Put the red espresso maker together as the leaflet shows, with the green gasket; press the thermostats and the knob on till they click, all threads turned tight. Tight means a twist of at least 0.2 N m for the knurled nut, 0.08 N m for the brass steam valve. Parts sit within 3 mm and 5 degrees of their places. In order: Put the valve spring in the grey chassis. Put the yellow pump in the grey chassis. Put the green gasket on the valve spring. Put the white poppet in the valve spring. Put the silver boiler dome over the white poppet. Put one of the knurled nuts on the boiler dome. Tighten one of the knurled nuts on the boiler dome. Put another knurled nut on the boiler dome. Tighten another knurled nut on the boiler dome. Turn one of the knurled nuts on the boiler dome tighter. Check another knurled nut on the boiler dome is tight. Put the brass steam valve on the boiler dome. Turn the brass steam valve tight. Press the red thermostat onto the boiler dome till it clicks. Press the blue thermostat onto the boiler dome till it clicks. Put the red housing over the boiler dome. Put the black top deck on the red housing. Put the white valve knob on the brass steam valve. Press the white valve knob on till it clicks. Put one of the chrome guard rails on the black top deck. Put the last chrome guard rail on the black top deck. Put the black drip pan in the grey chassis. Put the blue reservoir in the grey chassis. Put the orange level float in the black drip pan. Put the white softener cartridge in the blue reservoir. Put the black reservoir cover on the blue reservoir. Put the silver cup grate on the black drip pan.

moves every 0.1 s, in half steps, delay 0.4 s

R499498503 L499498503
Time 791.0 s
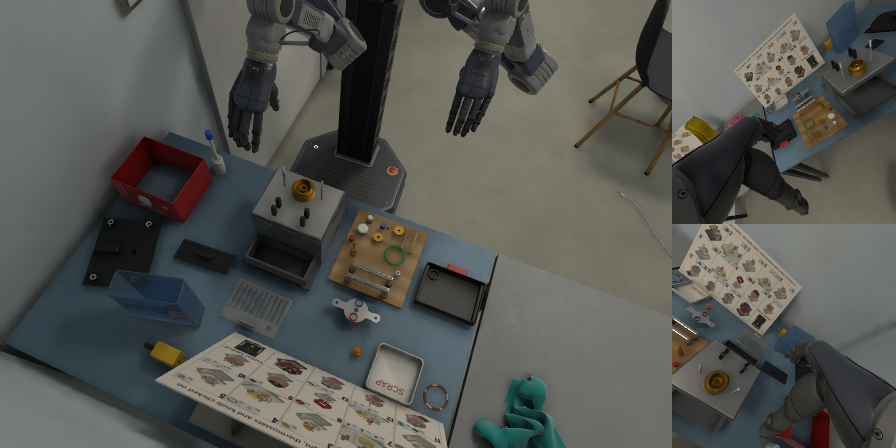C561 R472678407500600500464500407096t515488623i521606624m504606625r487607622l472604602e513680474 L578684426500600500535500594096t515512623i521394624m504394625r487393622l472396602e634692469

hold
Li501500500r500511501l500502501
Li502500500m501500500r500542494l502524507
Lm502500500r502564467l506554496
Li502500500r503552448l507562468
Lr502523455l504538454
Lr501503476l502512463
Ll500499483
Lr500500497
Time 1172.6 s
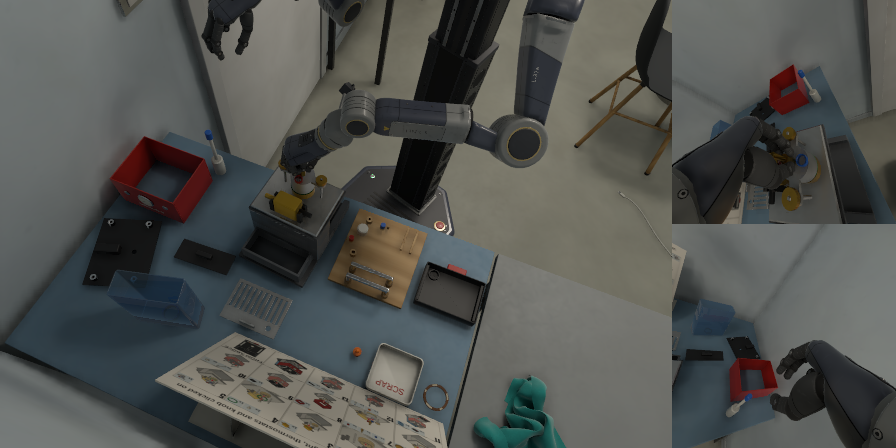C561 R452663446478597486418474448030t515524624i524569626m507569625r490540566l479539560e514677511 L491707402500600499596500473006t516463624i524443625m505441625r490459559l479460553e591655381

L499498503502602499500
L498496504502594499500
L498496505502556499500
Lt497490496r500499499
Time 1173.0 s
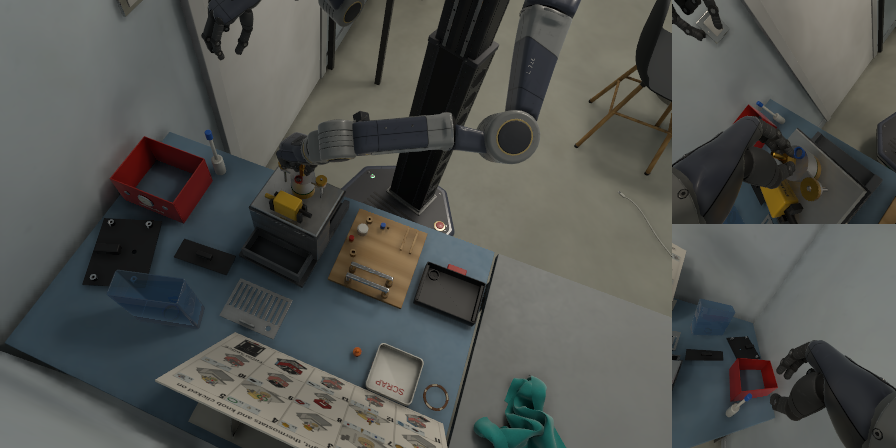C561 R452663446478597486418474448030t515524624i524569626m507569625r490540566l479539560e514677511 L491707401500600499547499412006t516463624i524443625m505441625r490458557l479459551e576647380

L501496506500504500500
hold
hold
hold
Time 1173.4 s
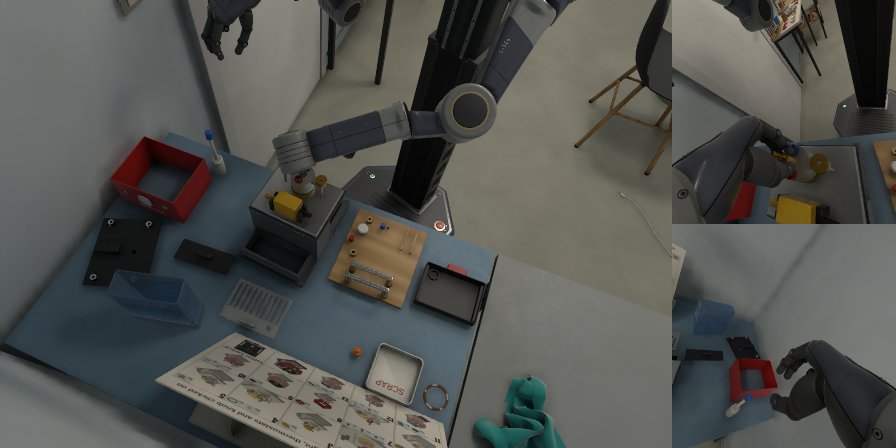C561 R451663446479597486418474448030t515524624i524569626m507569625r490540566l479539560e514677511 L491707401500600500506500400006t516463624i524443625m506441625r490458556l478459551e563641384

Lt499493498i499503499m500502499
Lt500498500i500501500m500501500
Lt500501500i500499500m500499500
Lt500502500i500497500m500497500
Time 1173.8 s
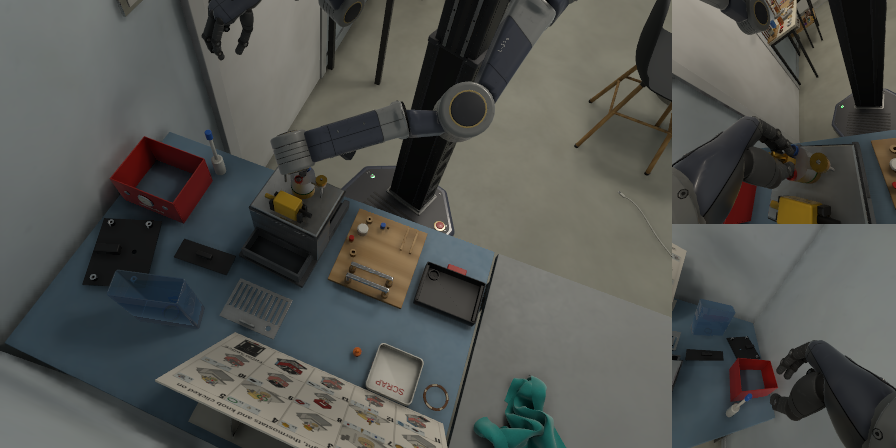C561 R452663446478597486418474448030t515524624i524569626m507569625r490540566l479539560e514677511 L491707401499600500505500400006t515463624i524443625m506441625r490457556l478459551e562641384

Lt500503500i500496500m500496500
Lt500504499i500494500m500495500r500501501l500500501
Lt500505499m500498500r500502504l500501503
Lt500503500m501499500r500501504
Lr500501507l501502506
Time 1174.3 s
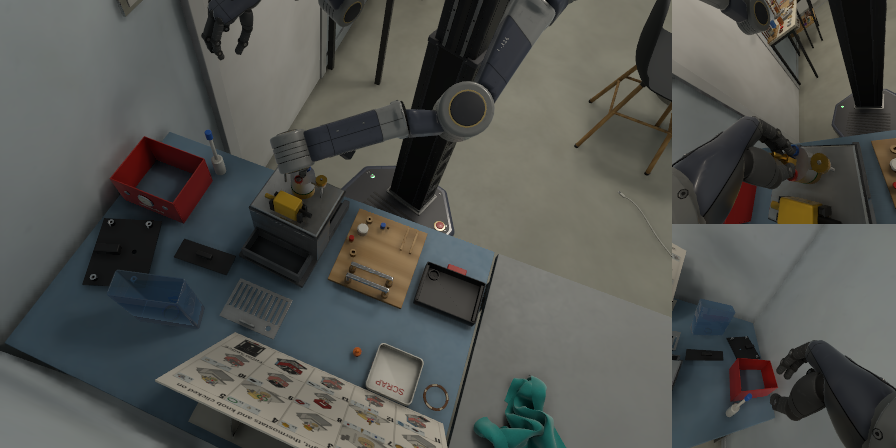C561 R452663446478597486418474448030t515524624i524569626m507569625r490540566l479539560e514677511 L490707402499600500505500400012t515467625i524440625m505439625r490457556l478459551e562640384

Li499500500m501499501l500500504
L503498501500498500500r500500504l500500503
L503500501500490500500r500500502l500500502e505498493
L504500500500474500500r500500502l501501502
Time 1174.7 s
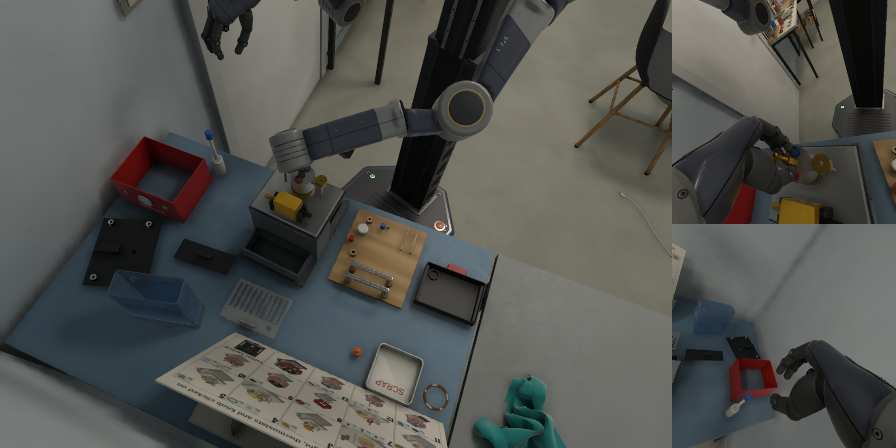C561 R452663447479597486418474448030t515524624i524569626m507569625r490540566l479539560e514677511 L490707402500600500505500400020t515471624i524436625m506436625r490459559l478460554e562640384

L506500499500440500500
L505500502500410500500
L505498502500400500500e598540481
L504498502500400500500e585544500
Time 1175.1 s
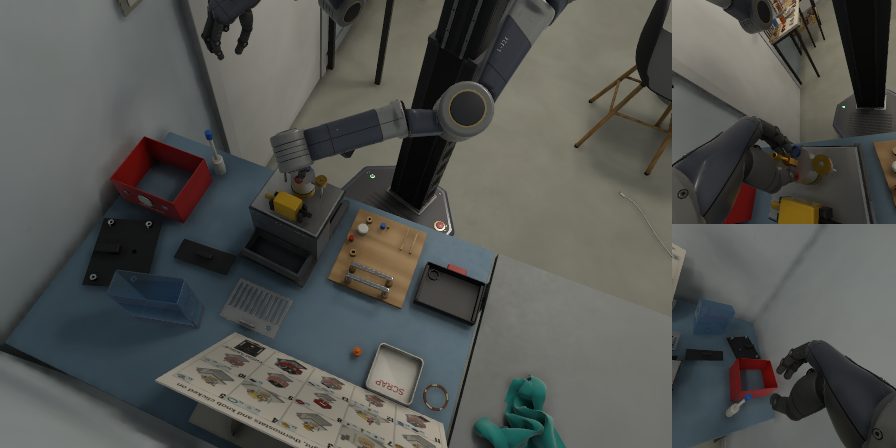C561 R452663447479597486418474448030t515524624i524569626m507569625r490540566l479539560e514677511 L490707402500600500514500401020t515471624i523436625m507435626r490459565l478461559e565641382

L502498503500406500500e567550522
L500498504501410502500
L500498504500412500500
L500498504500414500500
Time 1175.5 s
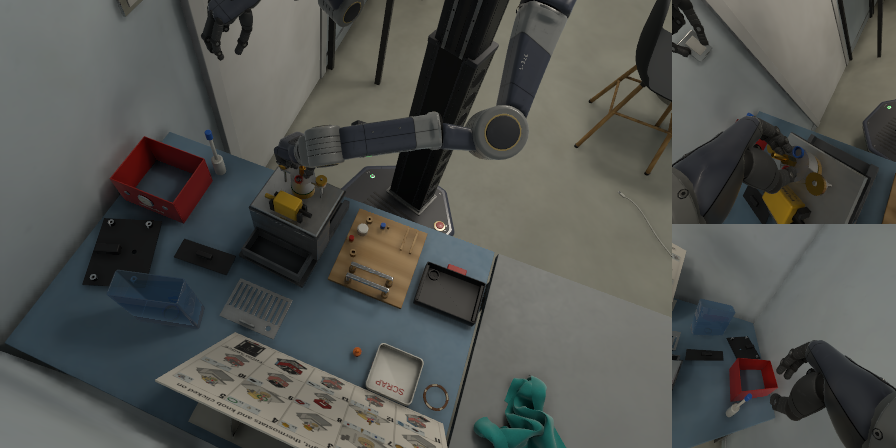C561 R452663446478597486418474448030t515524624i524569626m507569625r490540566l479539560e514678511 L491707402501600499576499436020t515471624i523436625m507435626r490459566l479461559e585651379

L501500502500410500500
L503502501499402498500
L503502501499398498500
L501502502499396498500e439510542
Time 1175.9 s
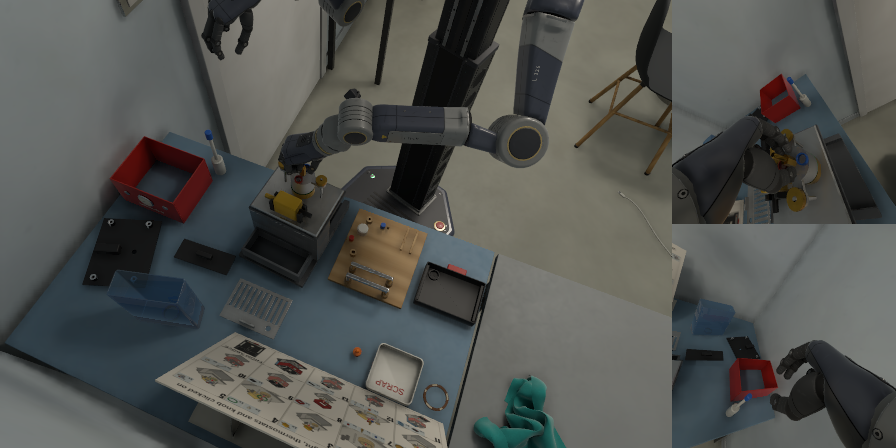C561 R452663446479597486418474448030t515524624i524569626m507569625r490540566l479539560e514677511 L491707402500600500599500489020t515471624i523436625m507435626r490459566l479461559e594661387

L503502501498394497500
L502500499498394497500
L503500501499410498500e418476526
L505500504499452498500
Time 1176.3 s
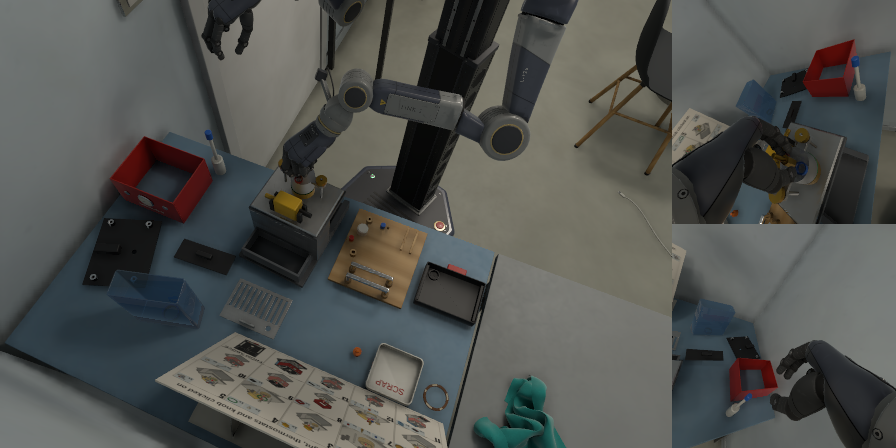C561 R452663446478597486418474448030t515524624i524569626m507569625r490540566l479539560e514677511 L491707402499600502580500560020t515471624i523436625m507435626r490459566l479461559e586668399

hold
L505500502499498498500
hold
hold
